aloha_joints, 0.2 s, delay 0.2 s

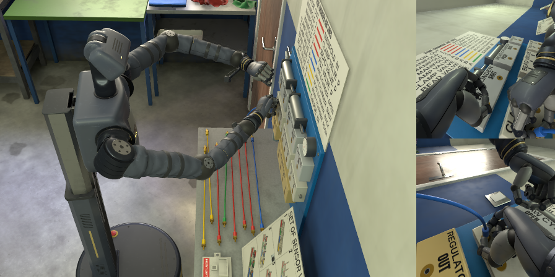R joints 59 -10 -69 44 -96 -14 111, 731 215 1049, 86 31 -40, 8 70 71, 2, tips 19 34 107, 19 58 107, 6 44 67, -10 40 60, -21 40 54. L joints 88 52 -102 70 23 46 34, 696 211 1164, 70 -56 -43, 12 70 -71, 0, tips 17 -40 106, 20 -52 108, 7 -43 68, -10 -41 60, -21 -40 55. Torso joints 759. Base. Camera 212 -1158 2197, 11 72 -68, 99 -14 1
[1.544, 0.904, -1.778, 1.216, 0.396, 0.805, 0.589, 0.00, 0.017, -0.040, 0.106, 0.020, -0.052, 0.108, 0.007, -0.043, 0.068, -0.010, -0.041, 0.060, -0.021, -0.040, 0.055, 1.035, -0.169, -1.198, 0.765, -1.674, -0.242, 1.939, 0.02, 0.019, 0.034, 0.107, 0.019, 0.058, 0.107, 0.006, 0.044, 0.067, -0.010, 0.040, 0.060, -0.021, 0.040, 0.054, 0.759, 0.000, 0.000, 0.000]

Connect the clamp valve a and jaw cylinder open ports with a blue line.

[1.545, 0.906, -1.778, 1.220, 0.396, 0.804, 0.589, 0.00, 0.018, -0.042, 0.105, 0.019, -0.050, 0.107, 0.006, -0.043, 0.069, -0.010, -0.041, 0.060, -0.021, -0.040, 0.055, 1.017, -0.144, -1.203, 0.848, -1.453, -0.247, 1.710, 0.00, 0.020, 0.054, 0.094, 0.022, 0.040, 0.096, 0.006, 0.044, 0.064, -0.010, 0.041, 0.057, -0.021, 0.041, 0.052, 0.759, 0.000, 0.000, 0.000]
